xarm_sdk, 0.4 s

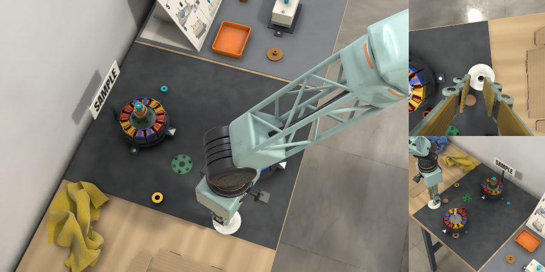R 841 325 60, 2 -3 -100, 26 97 -2, 30. Camera 731 649 1131, 19 -41 -89, -94 -33 -5
arm.set_servo_cartesian([841.1, 324.8, 60.1, -178.7, 1.7, 165.2])
arm.set_gripper_position(143)

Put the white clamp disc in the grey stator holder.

arm.set_servo_cartesian([840.8, 332.9, 52.9, -179.9, -0.1, 165.0])
